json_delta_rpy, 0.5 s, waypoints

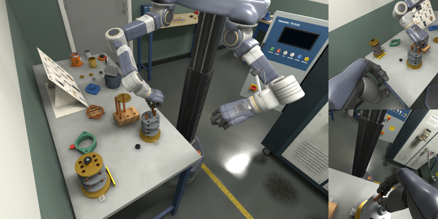R 391 -12 1016, -11 -17 -98, -87 50 1, 5, tips 15 36 124, 23 54 126, 6 56 125, -10 41 59, -22 40 54. L 422 330 1150, -22 -27 -94, -77 64 -1, 16, tips 15 -32 124, 24 -62 126, 7 -63 125, -10 -40 66, -21 -39 59. Base. Camera 958 414 1613, -64 -40 -66, -59 81 8

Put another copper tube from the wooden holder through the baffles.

{"right": {"position": {"x": 0.6, "y": 0.4, "z": -25.8}, "rotation": {"roll": 0.1, "pitch": -0.2, "yaw": 0.0}, "grip": 0.07, "thumb": {"thumb_x": -0.1, "thumb_y": -1.8, "thumb_z": 0.5}, "index": {"index_x": 0.4, "index_y": 1.6, "index_z": 0.1}, "middle": {"middle_x": 0.0, "middle_y": 1.6, "middle_z": 0.1}, "ring": {"ring_x": -0.1, "ring_y": 0.1, "ring_z": -0.3}, "little": {"little_x": 0.4, "little_y": 0.0, "little_z": 0.0}}, "left": {"position": {"x": 0.2, "y": -0.5, "z": 0.3}, "rotation": {"roll": 0.2, "pitch": -0.1, "yaw": -0.3}, "grip": 0.17, "thumb": {"thumb_x": 0.1, "thumb_y": -0.1, "thumb_z": 0.0}, "index": {"index_x": 0.0, "index_y": 0.1, "index_z": 0.0}, "middle": {"middle_x": -0.2, "middle_y": -0.6, "middle_z": 0.0}, "ring": {"ring_x": 0.0, "ring_y": -0.2, "ring_z": 0.0}, "little": {"little_x": 0.2, "little_y": 0.1, "little_z": 0.0}}, "base": {"forward": -0.4, "left": 0.2, "turn_left": 0.0}}
